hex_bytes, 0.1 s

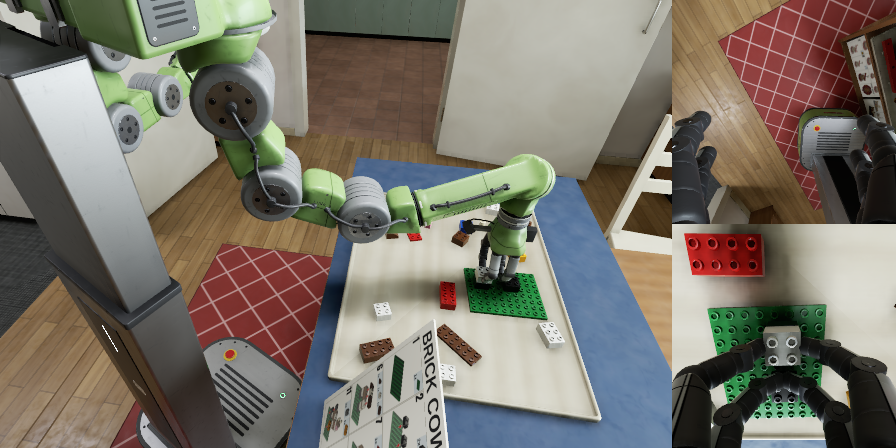R 354 665 621, 0 100 0, 13 0 99, 25, tips 18 -21 145, 18 19 145, -18 3 146, -18 -6 145. L -350 583 1234, 0 100 0, 81 0 -59, 126, tips 18 74 147, 18 -74 147, -18 -74 147, -18 74 147. Base. Camera 1580, 1 65 76, 100 -1 0

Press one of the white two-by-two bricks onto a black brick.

80380381D800800800ECA800800800800800800800800800800800800800800800800800800000800800800800800800800800800800800800800800800
